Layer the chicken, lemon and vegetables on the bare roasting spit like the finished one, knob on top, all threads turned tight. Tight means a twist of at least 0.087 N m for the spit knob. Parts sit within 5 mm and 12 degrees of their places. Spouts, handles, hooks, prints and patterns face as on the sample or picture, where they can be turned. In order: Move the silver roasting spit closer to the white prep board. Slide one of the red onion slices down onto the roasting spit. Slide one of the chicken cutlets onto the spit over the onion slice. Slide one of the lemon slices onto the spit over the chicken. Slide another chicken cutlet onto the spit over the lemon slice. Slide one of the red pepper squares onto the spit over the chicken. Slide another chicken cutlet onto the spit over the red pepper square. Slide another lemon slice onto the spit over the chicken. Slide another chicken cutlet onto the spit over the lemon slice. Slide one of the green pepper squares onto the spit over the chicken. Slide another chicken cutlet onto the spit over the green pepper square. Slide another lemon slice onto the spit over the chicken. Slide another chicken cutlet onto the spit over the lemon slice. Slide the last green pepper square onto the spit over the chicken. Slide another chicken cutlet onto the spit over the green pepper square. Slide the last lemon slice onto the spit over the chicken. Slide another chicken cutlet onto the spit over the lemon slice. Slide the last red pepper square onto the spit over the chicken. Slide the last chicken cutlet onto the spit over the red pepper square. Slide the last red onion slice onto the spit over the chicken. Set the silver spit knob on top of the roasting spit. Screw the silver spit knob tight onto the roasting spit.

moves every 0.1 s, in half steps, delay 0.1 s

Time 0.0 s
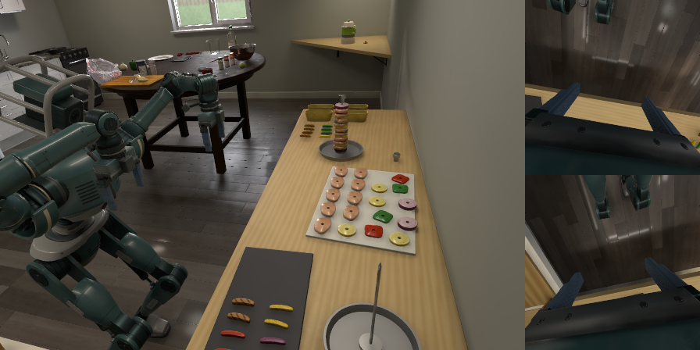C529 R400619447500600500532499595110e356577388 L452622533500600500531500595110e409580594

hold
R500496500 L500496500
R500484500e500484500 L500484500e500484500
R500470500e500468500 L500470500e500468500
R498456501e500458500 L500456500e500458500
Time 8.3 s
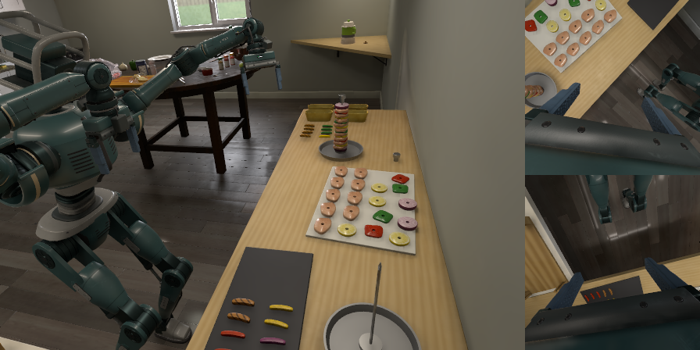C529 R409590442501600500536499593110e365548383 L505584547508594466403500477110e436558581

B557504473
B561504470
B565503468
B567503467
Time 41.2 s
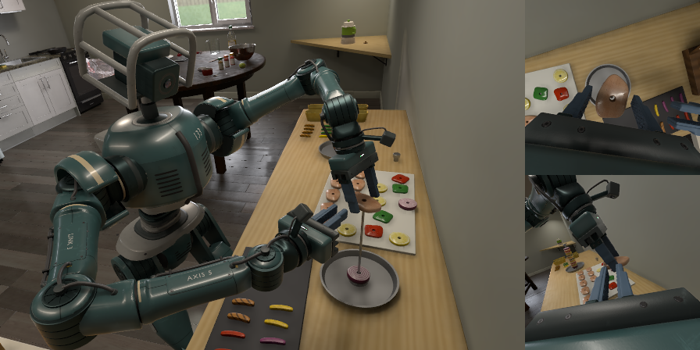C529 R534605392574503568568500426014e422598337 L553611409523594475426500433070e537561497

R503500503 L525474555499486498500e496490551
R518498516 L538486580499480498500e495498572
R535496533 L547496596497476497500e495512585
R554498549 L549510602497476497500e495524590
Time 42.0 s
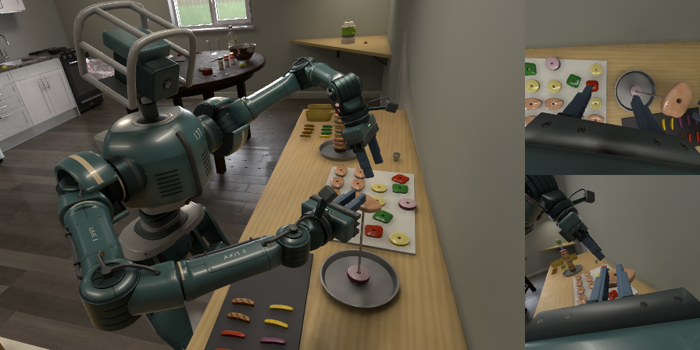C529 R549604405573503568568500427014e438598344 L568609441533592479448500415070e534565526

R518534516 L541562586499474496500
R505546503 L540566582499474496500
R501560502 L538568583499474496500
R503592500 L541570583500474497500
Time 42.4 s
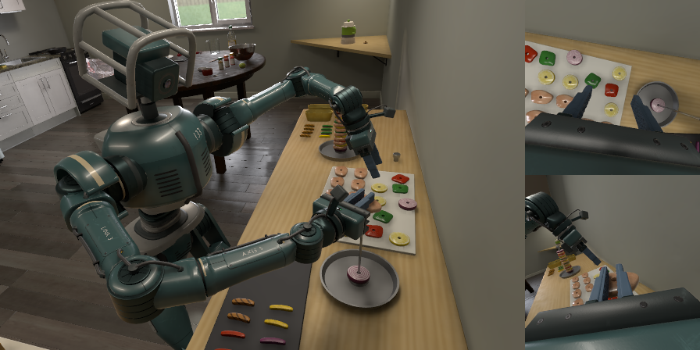C529 R554609410574502568568500426014e443603349 L576622461540591485466500406070e531575539

R502612499 L541568583500474497500
R502622499 L541568580499476496500
R503624500 L541568580499476496500
R502628499e499566533 L541570583500474497500
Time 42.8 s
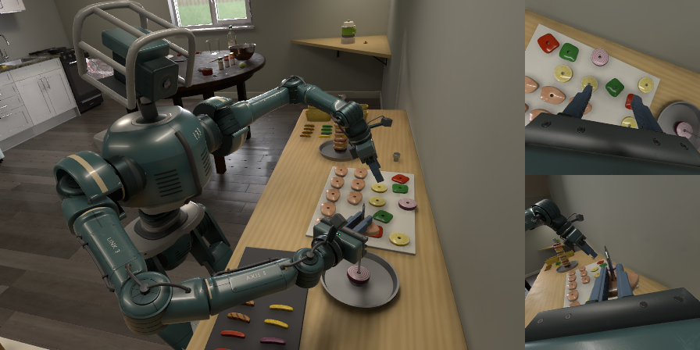C529 R554630410573502568568500427014e443620354 L585639481545589494486500401070e524587551

R502626499e500560537 L541570583500474497500
R503618500495502507500e504548536 L541568583500474494500
R503608500492502509500e507532530 L539568584500474494500
R501584502486500514500e512504514 L538566580500476497500
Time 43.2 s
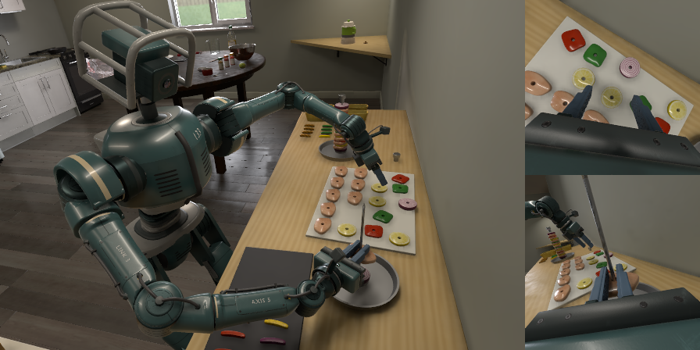C529 R554649410573503568568500427014e443629360 L593652498548588502504500400070e521590554

R501560502481500521500 L535558570500478497500
R501542502483500520500 L525544552500484497500
R500534500486502514500 L516526531500490497500
L507512515
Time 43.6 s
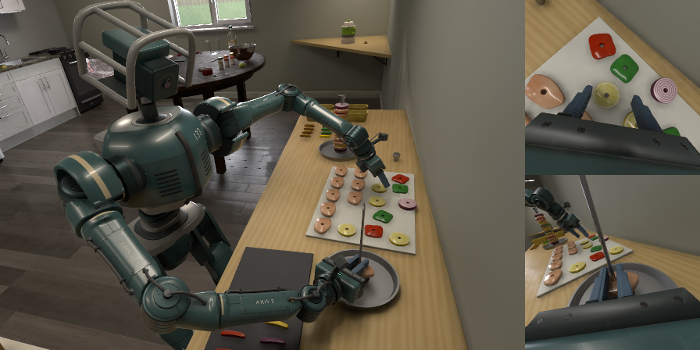C529 R554661410572518567568500426014e446625360 L600665514549587510520500402070e520592555

R499518498497500505500
R499516498
hold
hold
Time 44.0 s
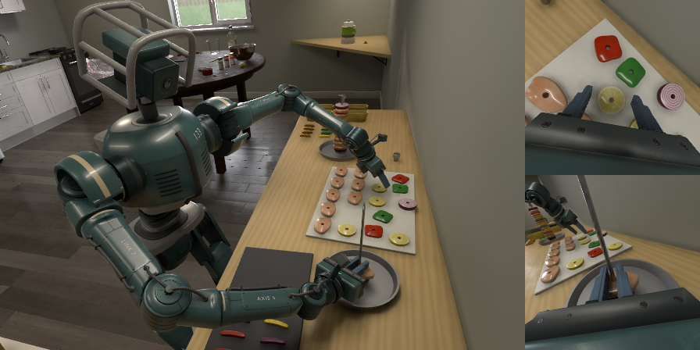C529 R554661410572521566568500426014e446625360 L600665515549586510521500402070e520592555

hold
R499520498 L500518494500500500497
R499526498 L499532493
L499532496501500502497
L500524500
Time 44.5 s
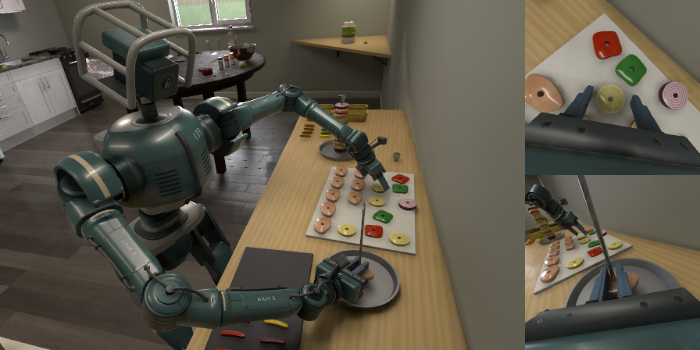C529 R555662410572521566568500426014e446626361 L600670514549587511522500402064e522592553

L502514499500500500497
hold
hold
hold
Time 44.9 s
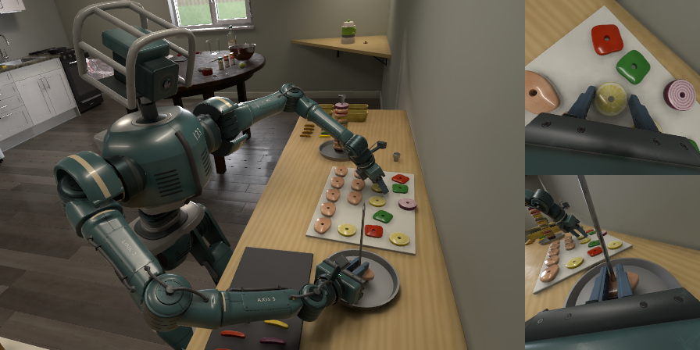C529 R554662410572520566568500426014e446626361 L600672514549586511521500402061e523592553

hold
hold
L503504500
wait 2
L503504500500500500497
hold
L502504499500500500497
hold
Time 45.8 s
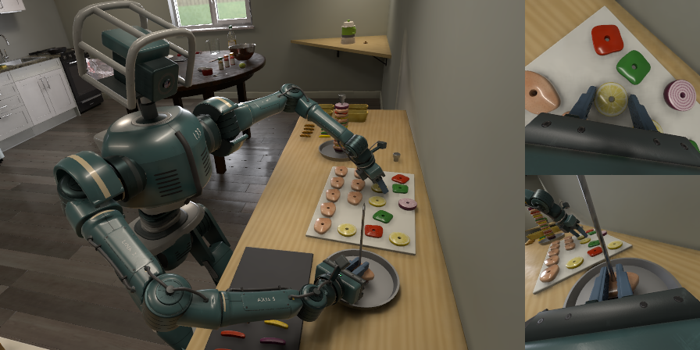C529 R554662410572520566568500426014e446626361 L600672514549586511522500402057e523592553

hold
L502504499498500501496
L503504500498500501509
hold
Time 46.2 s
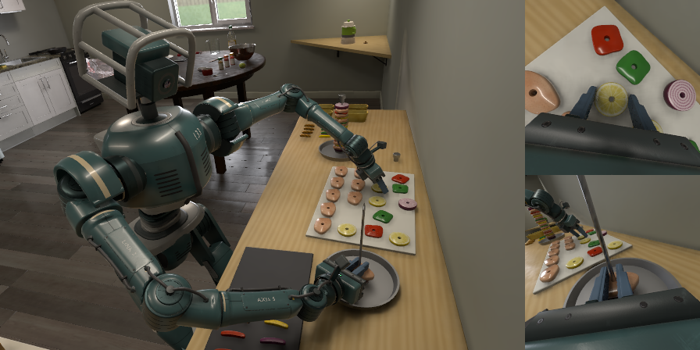C529 R554662410572520566568500426014e446626361 L600672514549587511522500402057e523592553

hold
hold
hold
R497498497 L502482499
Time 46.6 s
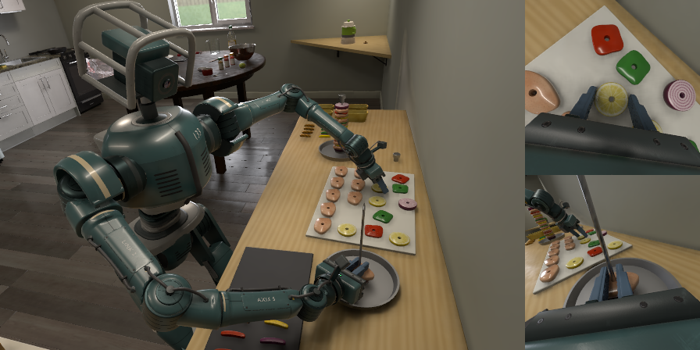C529 R554662410572520566568500426014e446626361 L600672514549587511522500402057e523592553

R493478495498500501500 L496460493500502500500
R488454489508500491500 L487448472500512500500
R483444483517500483500 L474444451502520499500
R479438478517500483500 L466442432502528499500
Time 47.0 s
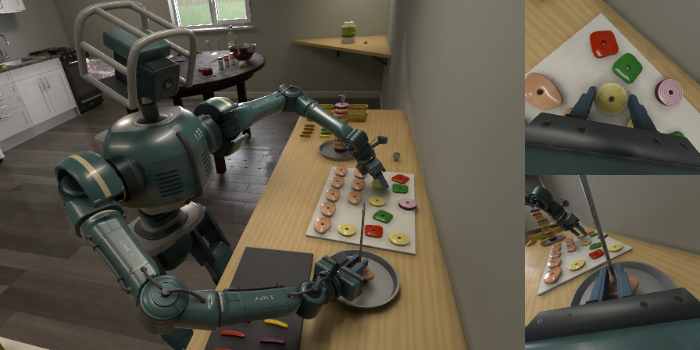C529 R553658410573518566568500426014e444625358 L599665511549587509518500402057e520592555

R475430477513500484500 L461442423500532500500
R471420475 L459442420498532501500
R470414473 L457442418500532500500
R468408472 L456444417500532500500
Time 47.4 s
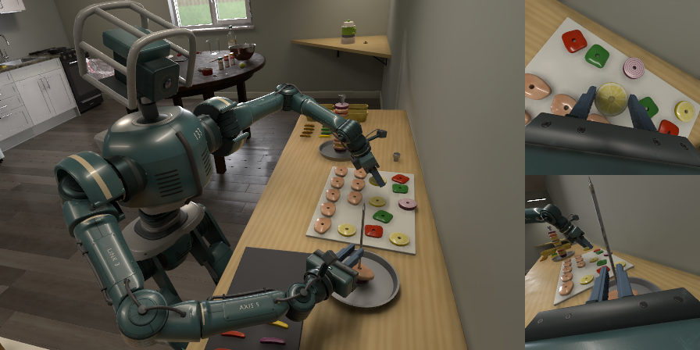C529 R548643405574504567567500426014e436625352 L591652495550586498496500400057e520592556

R468412472e471434456 L456446417500532500500
R470410473 L456446417500532500500
R471412475 L457448418500532500500
R471416475 L456448417500534500500
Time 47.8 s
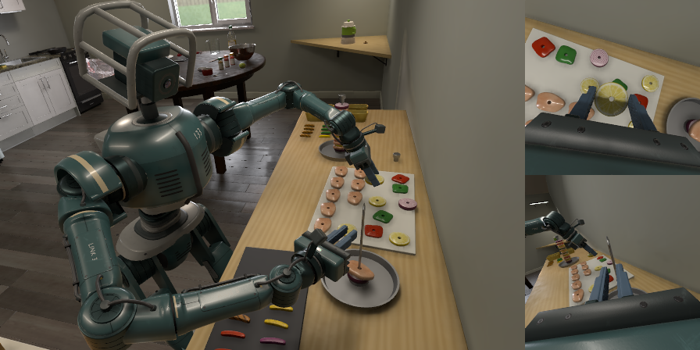C529 R541620398574504567567500426014e428608340 L580638475548586485469500405057e524588551

R475428477 L455448415501534502500
R483448483 L455450415500532503500
R489468491 L452452415498532501500
R495486497 L452452415499532498500
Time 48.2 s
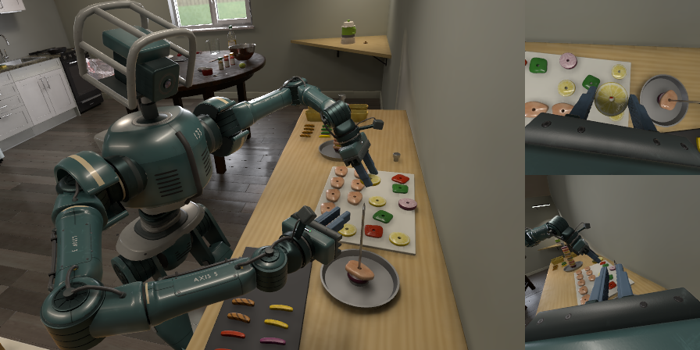C529 R536606393574504567567500426014e423599337 L571627456542587473446500416057e530582542

R499496498 L455454415500532500500
L454454414500532500500
L454456414500532500500e519462439
L454460421500530500500e515464440
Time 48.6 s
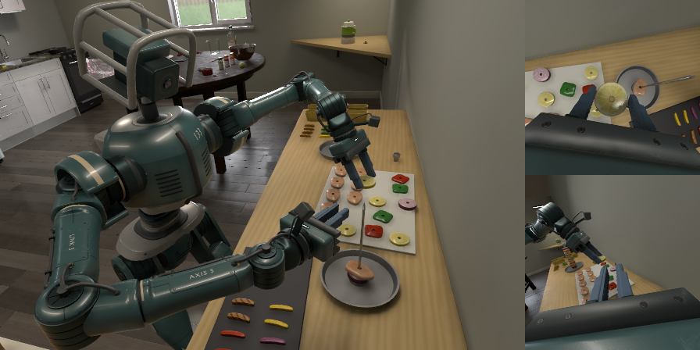C529 R535605393574504567567500426014e423599337 L560616437535587464428501431057e536575529

L458464428498528501500e511468444
L471474446498520501500e508482460
L483484467500512500500e505490475
L490492485500506500500
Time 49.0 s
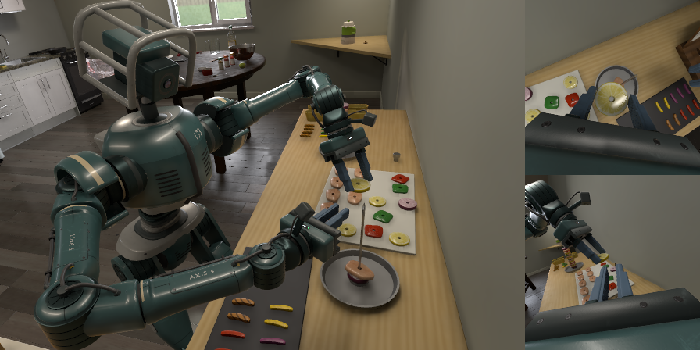C529 R535605393574503567567500426014e423599337 L553610424528587459417500444057e537570521

hold
hold
hold
hold
hold
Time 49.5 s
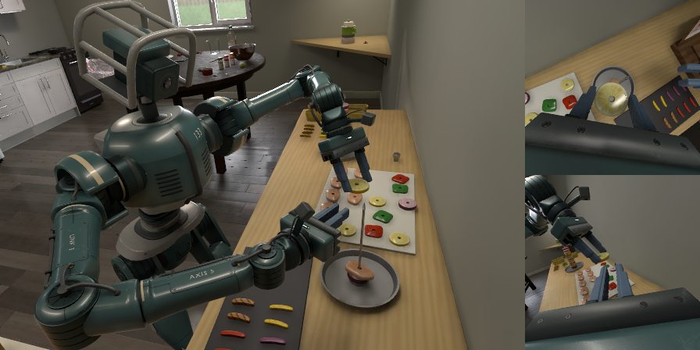C529 R535605393574504567567500426014e423599337 L552609422527587458416500446057e538570519

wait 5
L500500482
L502500462
L503502448
R500500500 L503502445
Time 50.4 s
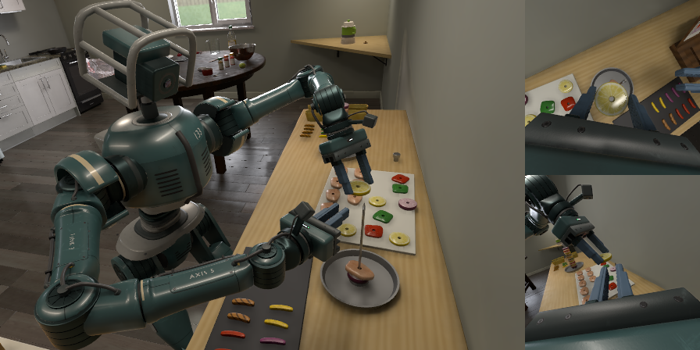C529 R535605393574504567567500426014e423599337 L552609417527587458416500446057e539568512

L502506456
L501510470
L500512487
L500512497
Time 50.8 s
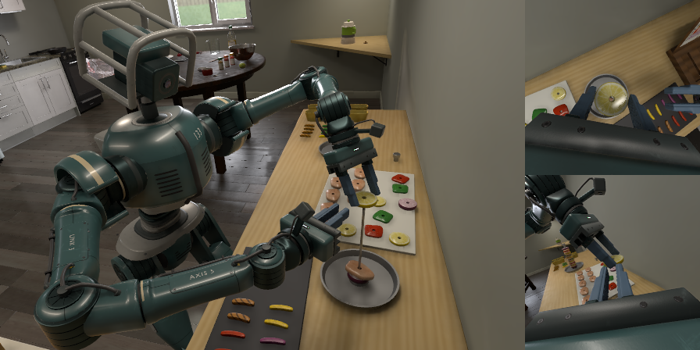C529 R535605393574504567567500426014e423599337 L553611408527587458416500446057e540568506

L500510500
L500504500
hold
hold
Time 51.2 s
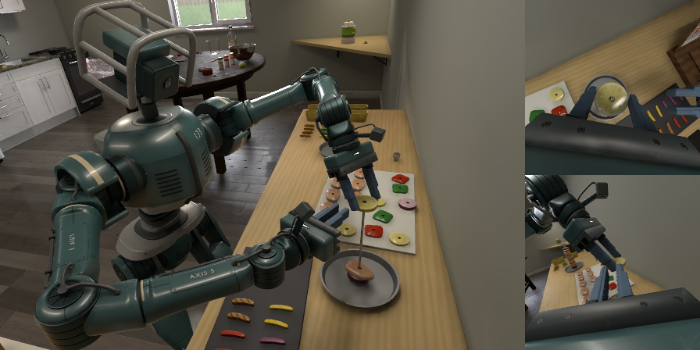C529 R535605393574504567567500426014e423599337 L553612408527587458416500446057e540569506

L500502500500500500510
L500502500500500500508
hold
L500498500
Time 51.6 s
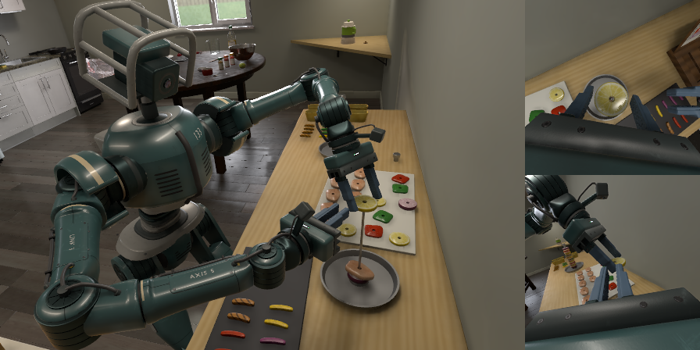C529 R535605393574504567567500426014e423599337 L553613408527587458416500446065e540569506

L498482501
L495468504
L487476516500504500500
R503500503 L477496532501508502500
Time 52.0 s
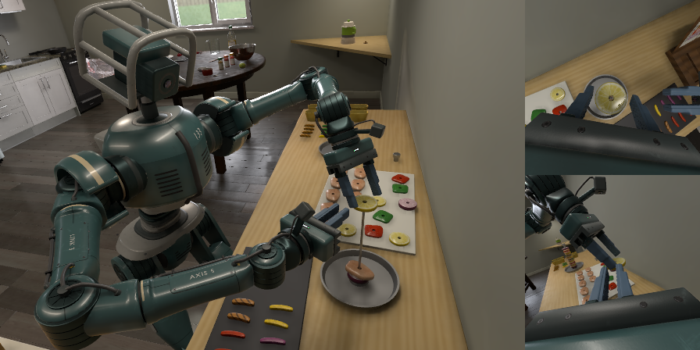C529 R535605393574504567567500426014e423599337 L552608409527587458415500447065e539568507

R518498516 L465522555503514503500e495510556
R538496533 L458540574504518502500
R557496552 L461550585504520502500
R567498561 L470556585505522503500
